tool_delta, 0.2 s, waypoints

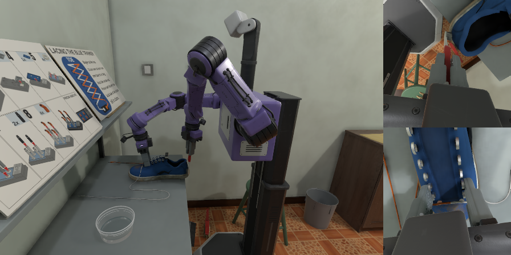R -211 483 913, 18 98 3, 14 0 -99, 47. L 3 416 891, -5 100 8, -68 -10 73, 9. Base. Camera 567, 1 31 95, 100 -2 0

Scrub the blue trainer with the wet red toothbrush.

R499500506500500501490 L522502501500497513491 B500500500
